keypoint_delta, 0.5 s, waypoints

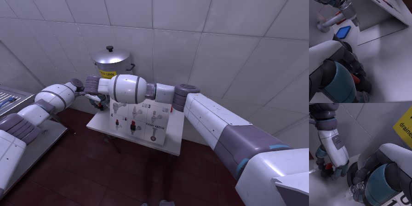R -345 533 519, -2 100 3, -22 -3 97, 8, tips 21 42 153, 34 72 155, 9 68 154. L -462 684 581, -1 100 0, -100 -1 -6, 32, tips 21 -31 153, 34 -84 154, 9 -84 154. Base. Camera 722, 0 74 68, 100 0 0

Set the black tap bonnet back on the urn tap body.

R500501500501500495499499504t500499500i500501500m500501500 L500500500514500501486500500t502480495i498512497m499509497
